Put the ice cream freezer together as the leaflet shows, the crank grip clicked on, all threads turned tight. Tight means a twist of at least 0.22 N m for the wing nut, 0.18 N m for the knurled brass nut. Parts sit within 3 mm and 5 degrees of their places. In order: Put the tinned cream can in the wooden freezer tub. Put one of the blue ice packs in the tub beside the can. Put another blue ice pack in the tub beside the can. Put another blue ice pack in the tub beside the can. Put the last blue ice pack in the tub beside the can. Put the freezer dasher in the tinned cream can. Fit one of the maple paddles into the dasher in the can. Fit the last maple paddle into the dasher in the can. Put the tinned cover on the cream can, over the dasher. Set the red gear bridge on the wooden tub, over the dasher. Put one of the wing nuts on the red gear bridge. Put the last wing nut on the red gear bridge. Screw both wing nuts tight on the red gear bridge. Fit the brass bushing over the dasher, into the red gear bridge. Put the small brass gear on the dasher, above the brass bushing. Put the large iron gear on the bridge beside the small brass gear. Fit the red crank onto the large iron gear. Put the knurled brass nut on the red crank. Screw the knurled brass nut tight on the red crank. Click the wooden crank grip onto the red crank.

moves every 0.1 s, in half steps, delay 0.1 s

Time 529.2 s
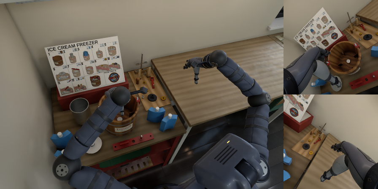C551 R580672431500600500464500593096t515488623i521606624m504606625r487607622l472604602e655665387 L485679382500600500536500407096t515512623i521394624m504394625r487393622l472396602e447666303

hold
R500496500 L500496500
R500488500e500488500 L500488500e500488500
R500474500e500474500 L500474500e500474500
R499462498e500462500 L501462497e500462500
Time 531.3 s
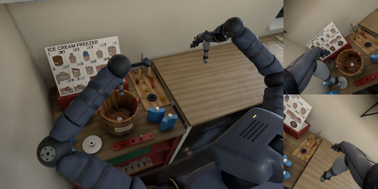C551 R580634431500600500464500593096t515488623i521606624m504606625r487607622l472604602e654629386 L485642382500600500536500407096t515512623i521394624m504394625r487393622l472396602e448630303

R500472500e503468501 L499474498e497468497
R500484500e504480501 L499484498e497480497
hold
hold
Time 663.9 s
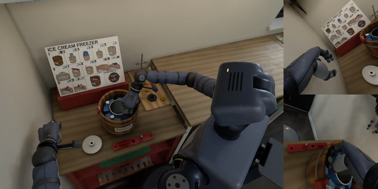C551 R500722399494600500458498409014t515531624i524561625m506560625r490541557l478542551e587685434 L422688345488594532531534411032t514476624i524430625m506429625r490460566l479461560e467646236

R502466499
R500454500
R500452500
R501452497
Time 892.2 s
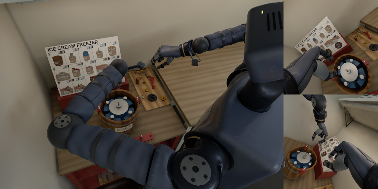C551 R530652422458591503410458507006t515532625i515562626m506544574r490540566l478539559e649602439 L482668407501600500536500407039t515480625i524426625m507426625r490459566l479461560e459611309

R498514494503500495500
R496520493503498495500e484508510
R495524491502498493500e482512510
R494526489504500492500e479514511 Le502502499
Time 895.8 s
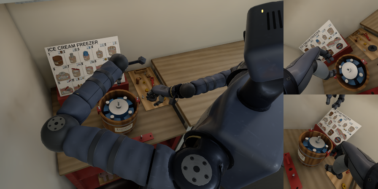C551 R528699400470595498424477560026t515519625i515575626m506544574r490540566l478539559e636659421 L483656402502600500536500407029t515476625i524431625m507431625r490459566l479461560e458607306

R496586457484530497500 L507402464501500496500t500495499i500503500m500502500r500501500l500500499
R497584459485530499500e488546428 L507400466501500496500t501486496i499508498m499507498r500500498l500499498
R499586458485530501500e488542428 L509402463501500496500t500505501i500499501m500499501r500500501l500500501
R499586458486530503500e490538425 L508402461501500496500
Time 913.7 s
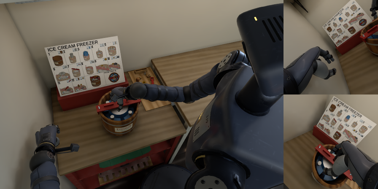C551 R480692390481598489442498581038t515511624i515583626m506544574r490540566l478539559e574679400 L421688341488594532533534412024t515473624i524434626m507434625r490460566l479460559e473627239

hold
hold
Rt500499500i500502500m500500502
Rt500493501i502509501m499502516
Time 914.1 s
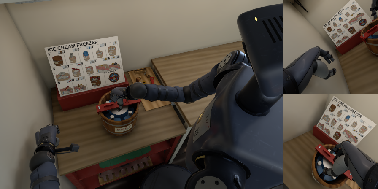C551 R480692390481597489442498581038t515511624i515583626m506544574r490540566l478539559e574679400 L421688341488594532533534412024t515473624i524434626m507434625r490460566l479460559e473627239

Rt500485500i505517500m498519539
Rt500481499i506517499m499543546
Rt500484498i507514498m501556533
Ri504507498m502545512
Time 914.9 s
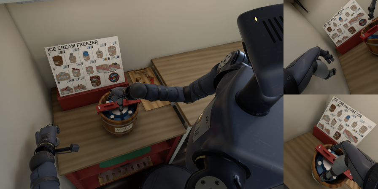C551 R480692390481598489442498581096t515488623i523602625m506606625r490540566l478539559e574679400 L421688341488594532533534412024t515473624i524434626m507434625r490460566l479460559e473627239

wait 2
R498498501500498500500
R494494500503494501500e496494514
R488486502505488503500e491484530
R480478504508480504500e486474547
R477474508512472504500e484462565
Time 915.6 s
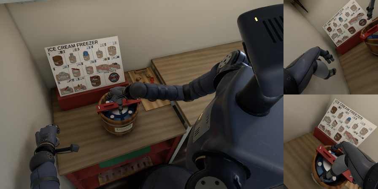C551 R478690390480598490437495577096t515488623i523602625m506606625r490540566l478539559e572675406 L421688341488594532533534412024t515473624i524434626m507434625r490460566l479460559e473627239

R477470514514468504500e484450577
R480468522515466501500e485434587
R487470532516464499500e490420594
R498472545517466494500e499408597
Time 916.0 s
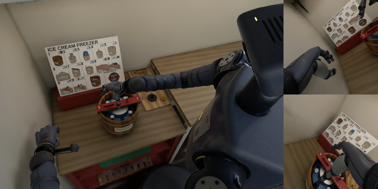C551 R474685393480598495422487562096t515488623i523602625m506606625r490540566l478539559e569666419 L421688341488594532533534412024t515473624i524434626m507434625r490460566l479460559e473627239

R507474559516470490500e509396594
R518474572513476489500e521388588
R530474583509482489500e537386578
R540472588504490488500e550390566
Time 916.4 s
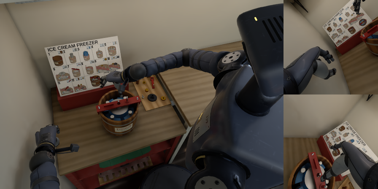C551 R475679405486599504410486541096t515488623i523602625m506606625r490540566l478539559e571645439 L421688341488594532533534412024t515473624i524434626m507434625r490460566l479460559e473627239

R547470590498496488500e560396552
R553468588494500489500e565408537
R553468581493506492500e566422526
R551470569491508497500e565434516
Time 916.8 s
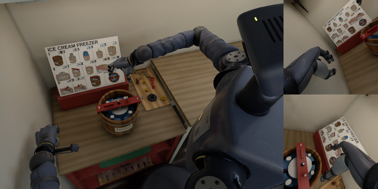C551 R487672427495600503407495537096t515488623i523602625m506606625r490540566l478539559e587619452 L421688341488594532533534412024t515473624i524434626m507434625r490460566l479460559e473627239

R544472557489508499500e558450508
R538476544489508499500e552466504
R529484530492508501500e536476501
R517490520494506500500e523482501
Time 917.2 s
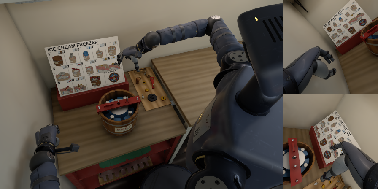C551 R495667437496600496410498543096t515488623i523602625m506606625r490540566l478539559e596611453 L421688341488594532533534412024t515473624i524434626m507434625r490460566l479460559e473627239

R507494508
R501498504500500500500
R500500500
hold
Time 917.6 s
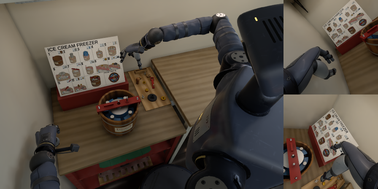C551 R498666440495600494411499545096t515488623i523602625m506606625r490540566l478539559e600609453 L421688341488594532533534412024t515473624i524434626m507434625r490460566l479460559e473627239

hold
R508500523502494499500t500513501i500494500m500492500 L500476500
R516500547504486499500t500516501i500490500m500488500 L500454500
R527500573506480500500t500515501m500488500 L500446500
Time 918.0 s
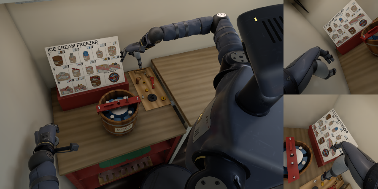C551 R499666444496600495409499541084t515498624i523596626m506599625r490540566l478539559e602608453 L420683341487594532533534412024t515473624i524434626m507434625r490460566l479460559e472625238

R534500590508476499500t500512500i501491499m500488500 L502452499
R536498600508474499500t500514500i501489500m500488500 L503470501
R534500600508472499500t500513500i500488500m500488500
R534500600510472499500t500511500i500488500m500488500
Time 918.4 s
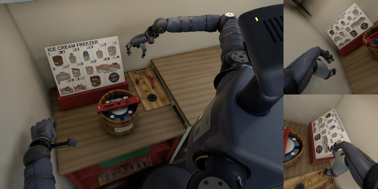C551 R506666462497600499403498525058t515512624i524585625m506586625r490540566l478539559e609607452 L421676341488594532533534412024t515473624i524434626m507434625r490460566l479460559e472621237

R533500599510472499500t500509500i500488500m500488500 L497500499
R535500598510472499500t500509500i500488500m500488500
R537500597510472499500t500500499i500498500m500499500
R535500598510472499500t501509498i499495499m500495498r500500498l500500499
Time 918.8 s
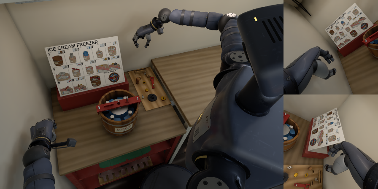C551 R513666484498600505400497505032t515524624i524570626m506571626r490540566l478539559e611607451 L421677341488594532533534412024t515473624i524434626m507434625r490460566l479460559e472621237

R535502598508472497500t500501500i500499500m500498500r499500500l501500500
R533500599509472497500t500508499i500494499m500494499r500500499l500500499e451506506
R531500593510474499500t499499501i500498500m500499501r500500501l500500501e437506508
R525498574508480499500t500504500i500497500m500498500
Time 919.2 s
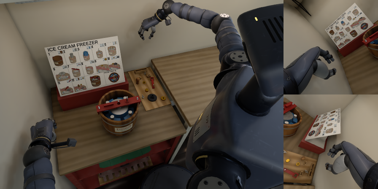C551 R521666507497599511402499482023t515529623i524566625m506567625r490540565l478539559e600609453 L421677341488594532533534412024t515473624i524434626m507434625r490460566l479460559e472621237

R520500552506486498500t501512497i499494499m500494498r500500498l501500498
R511500528504492499500t500503500i500499500m500498500r499500500l501500500
Rt500495501i500502501m500501501r500500501
Ri501504501
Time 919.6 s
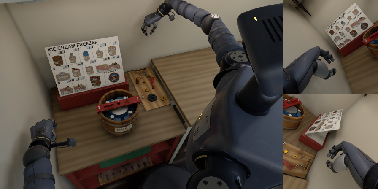C551 R524666515496599513403499475015t515534623i523563625m506564624r490540565l479539559e592611453 L421677341488594532533534412024t515473624i524434626m507434625r490460566l479460559e472621237

hold
hold
R500504500 L500504500
R500512500e500510500 L500512500e498508501
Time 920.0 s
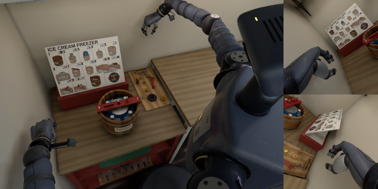C551 R524666515496599513403500475025t515527624i524566625m506567625r490540566l479539560e592611453 L421677341488594532533534412024t515473624i524434626m507434625r490460566l479460559e472621237

R500520500e500520500 L500520500e498516501
R500526500e502530499 L500528500e500528500
R500534500e502536499 L500534500e500536500
R500542500e500542500 L500544500e500542500
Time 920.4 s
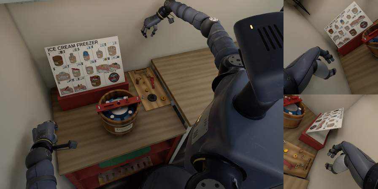C551 R524671515496599513403500475025t515527624i524566625m506567625r490540566l479539560e592615453 L421682341488594532533534412024t515473624i524434626m507434625r490460566l479460559e472625237

R500548500e500546500 L500548500e500546500
R500556500e500550500 L500554500e501552502
R500554500e500548500 L500552500e501550502
R500546500e500546500 L500548500e500548500
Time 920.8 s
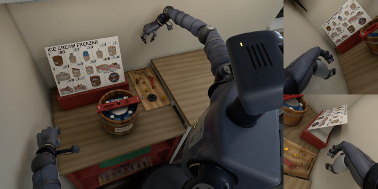C551 R524682515496599513403500475025t515527624i524566625m506567625r490540566l479539560e592624453 L421693341488594532533534412024t515473624i524434626m507434625r490460566l479460559e472635237

R500544500e500546500 L500546500e500546500
R501546497e500546500 L502546499e500546500
R499540498e502542499 L500540500e500542500
R500540500e500542500 L500540500e500540500
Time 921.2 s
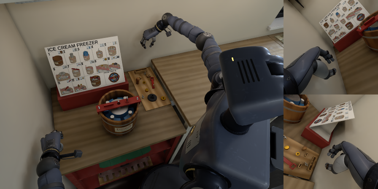C551 R524693514496599513403500475025t515527624i524566625m506567625r490540566l479539560e592637453 L421704341488594532533534412024t515473624i524434626m507434625r490460566l479460559e472647237

R500540500e500540500 L499540498e500540500
R500540500e500540500 L500538500e500540500
R500540500e500542500 L500540500e500542500
R502544499e500544500 L500544500e500544500
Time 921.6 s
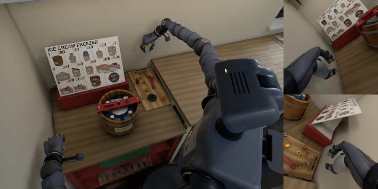C551 R524701515496599513403500475025t515527624i524566625m506567625r490540566l479539560e592643453 L421712341488594532533534412024t515473624i524434626m507434625r490460566l479460559e472654237

R502542499e500542500 L502544499e500542500
R500538500e500540500 L500540500e500540500
R500538500e500538500 L499536498e500538500
R500538500e500538500 L500536500e500538500
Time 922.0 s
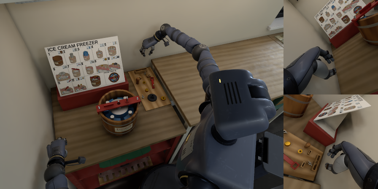C551 R524710515496599513403500475025t515527624i524566625m506567625r490540566l479539560e592652453 L421721341488594532533534412024t515473624i524434626m507434625r490460566l479460559e472663237

R500540500e500540500 L500540500e500540500
R500542500e500542500 L500542500e500542500
R500542500e500542500 L500542500e500542500
R500540500e500542500 L500542500e500542500
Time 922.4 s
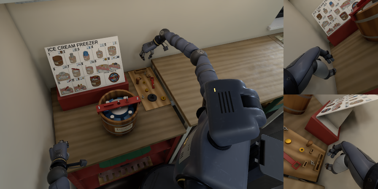C551 R524719515496599513403500475025t515527624i524566625m506567625r490540566l479539560e592661453 L421730341488594532533534412024t515473624i524434626m507434625r490460566l479460559e472672237

R500540500e502542499 L502540499e500542500
R500544500e500544500 L500544500e500544500
R500544500e500546500 L499544498e500544500
R500544500e502544499 L500544500e500544500
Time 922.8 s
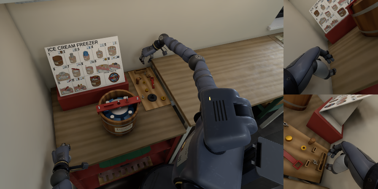C551 R524729515496599513403500475025t515527624i524566625m506567625r490540566l479539560e592673453 L421740341488594532533534412024t515473624i524434626m507434625r490460566l479460559e472683237

R499542498e502542499 L500542500e500544500
R502540499e502542499 L500540500e500542500
R500536500e502540499 L500536500e499538498
R500528500e502536499 L500530500e499534498
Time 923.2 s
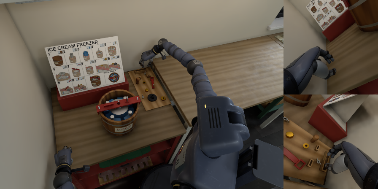C551 R524737515496599513403500475025t515527624i524566625m506567625r490540566l479539560e592680453 L421748341488594532533534412024t515473624i524434626m507434625r490460566l479460559e472690237

R500520500e502526499 L502520499e499524498
R500512500e500514500 L501512497e501514497
hold
L500502500
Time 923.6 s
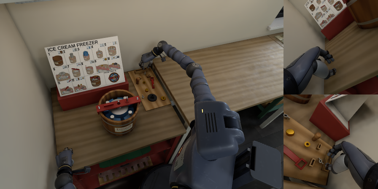C551 R524741515496599513403500475025t515527624i524566625m506567625r490540566l479539560e592686453 L421752341488594532533534412024t515473624i524434626m507434625r490460566l479460559e472696237

hold
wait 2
R501522496
R500544494
R501554496
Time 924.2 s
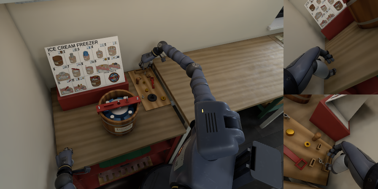C551 R524743514496599513403500475025t515527624i524566625m506567625r490540566l479539560e592686453 L421752341488594532533534412024t515473624i524434626m507434625r490460566l479460559e472696237

R501552497502502499500
R502546499
R502536499
R500520500
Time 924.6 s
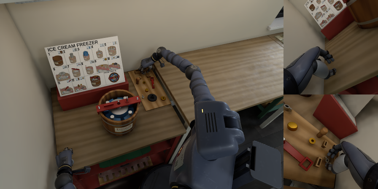C551 R524753514497599514403500476025t515527624i524566625m506567625r490540566l479539560e592690453 L421752341488594532533534412024t515473624i524434626m507434625r490460566l479460559e472696237

R500508500
hold
Rt500505500i500495500m500495500
Rt500506500
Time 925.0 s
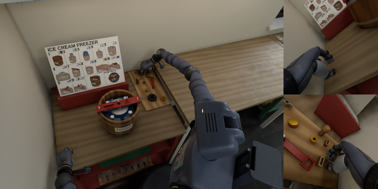C551 R524756514497599514403500476025t515527624i524566625m506567625r490540566l479539560e591692453 L421752341488594532533534412024t515473624i524434626m507434625r490460566l479460559e472696237

Ri500494500m500494500
R500500500t500505500i500494500m500494500
Rt500504500i500494500m500495500
Rt500504500i500494500m500494500
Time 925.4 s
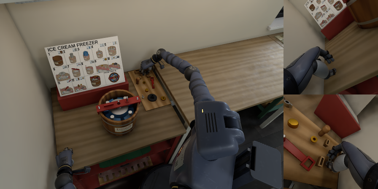C551 R524756514497599514403500476011t515533625i524559626m506559626r490540566l479539560e591692452 L421752341488594532533534412024t515473624i524434626m507434625r490460566l479460559e472696237

Rt500501499i499498499m500499499
Rt501506498i499497498m500498498r500500499l500500499
Rt501511496i499496498m500497497r500500497l500500497
Rt501513496i499494498m500495498
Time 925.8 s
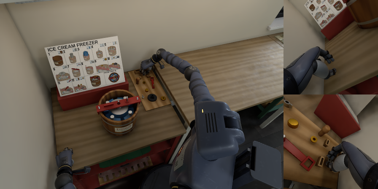C551 R524756514497599514403500476009t515533624i524557625m506557625r490540566l479539559e591692453 L421752341488594532533534412024t515473624i524434626m507434625r490460566l479460559e472696237

Rr500500497
Rr500500497l501501498
Rl501501498
Rr500500497l501501498
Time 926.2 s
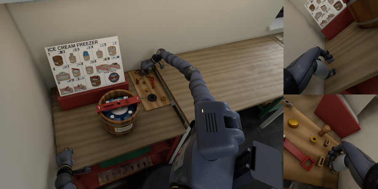C551 R524756514497599514403500476008t515535624i524557625m506557625r490540562l479540556e591692452 L421752341488594532533534412024t515473624i524434626m507434625r490460566l479460559e472696237

Rr500500497l500500498
hold
Rt502511497r500501497l500500498
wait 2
R500480500r499501499l500501499
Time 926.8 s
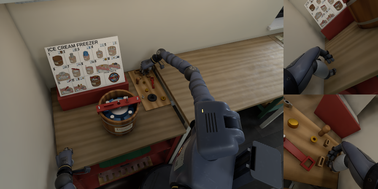C551 R524756514497599514403500476008t515535624i524557626m506557625r490541557l479540552e591692452 L421752341488594532533534412024t515473624i524434626m507434625r490460566l479460559e472696237

R498458494
R489448474
R481450449r500501499l500501499
R474448429
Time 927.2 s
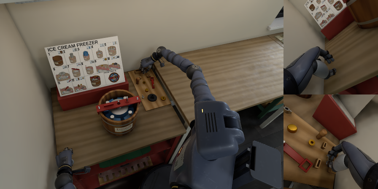C551 R522748510497599514403501476008t515535624i524557626m506557625r490542557l478541552e598687453 L421752341488594532533534412024t515473624i524434626m507434625r490460566l479460559e472696237

R468446418498502501500
R467446414
R466446412
R466444412e519480500
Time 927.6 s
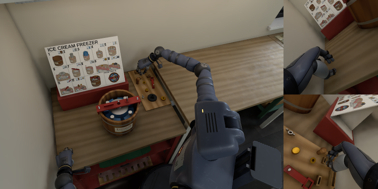C551 R517738495497599514403500477008t515535624i524557626m506557625r490542556l478542551e605684452 L421752341488594532533534412024t515473624i524434626m507434625r490460566l479460559e472696237

R466446412e513480500
R467446414500502500500
R467446414
R467446414
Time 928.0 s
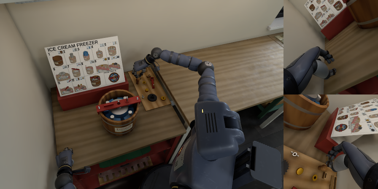C551 R509727476497599514403500478008t515535624i524557626m506557625r490542556l478542551e608680452 L421752341488594532533534412024t515473624i524434626m507434625r490460566l479460559e472696237

R467446414498500501500
R466446412
R464444413498502501500
R462448413
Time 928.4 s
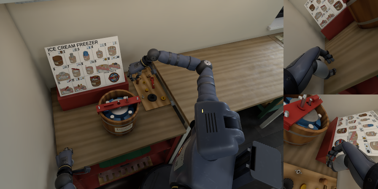C551 R501713455497599514402500478008t515535624i524557626m506557625r490542556l478542551e602678453 L421752341488594532533534412024t515473624i524434626m507434625r490460566l479460559e472696237

R460452414
R454458414e439482501
R448462416e430476498
R440470417500502500500
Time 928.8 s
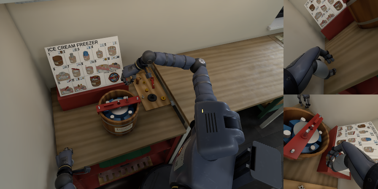C551 R493704439497599514402500479008t515535624i524557626m506557625r490542556l478542551e593676453 L421752341488594532533534412024t515473624i524434626m507434625r490460566l479460559e472696237

R435478419
R431484420
R430486422
R430488422e409476469
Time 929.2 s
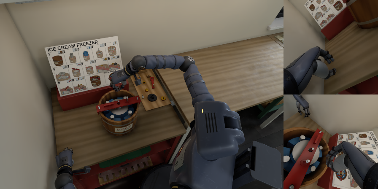C551 R477699419497599514402500480008t515535624i524557626m506557625r490542556l478542551e570671450 L421752341488594532533534412024t515473624i524434626m507434625r490460566l479460559e472696237

R428488423500502500500
R428486423
R433490426
R449500443
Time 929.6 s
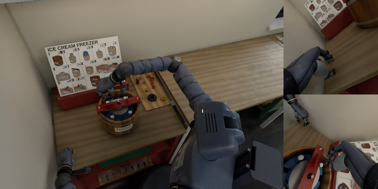C551 R464697405498599514402501481008t515535624i524557626m506557625r490542556l478542551e555667443 L421752341488594532533534412024t515473624i524434626m507434625r490460566l479460559e472696237

R467510465
R486510484
hold
hold
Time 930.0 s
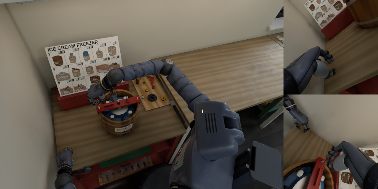C551 R455698396498599514402501481008t515535624i524557626m506557625r490542556l478542551e546667438 L421752341488594532533534412024t515473624i524434626m507434625r490460566l479460559e472696237

hold
R503516501
R503530503
R503532503 L500500500
